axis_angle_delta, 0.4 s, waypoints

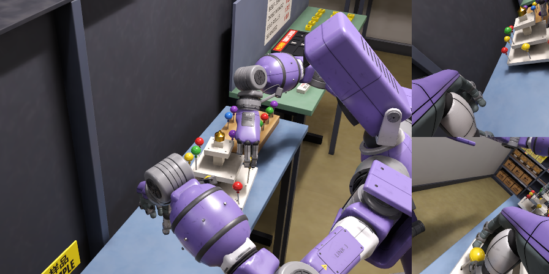R 434 -22 146, 0 0 -100, -34 94 0, 19, tips 15 30 124, 24 64 126, 7 63 125, -10 42 56. L 489 360 215, 0 0 -100, -77 64 0, 42, tips 15 -18 124, 24 -75 126, 6 -75 126, -10 -41 66. Camera 50 1063 980, 36 -75 -55, -90 -44 2

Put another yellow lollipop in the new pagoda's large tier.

right position: 0.3 0.2 -0.7; rotation: 0.45 -0.82 -0.36 0.1; gripper: 0.4; thumb: 0.1 1.0 -0.3; index: -0.1 -0.5 -0.1; middle: 0.0 -0.4 -0.2; ring: 0.0 0.0 0.0
left position: 0.0 0.0 0.1; gripper: 4.2; thumb: 0.0 0.0 0.0; index: 0.0 0.0 0.0; middle: 0.0 0.0 0.0; ring: 0.0 0.0 0.0
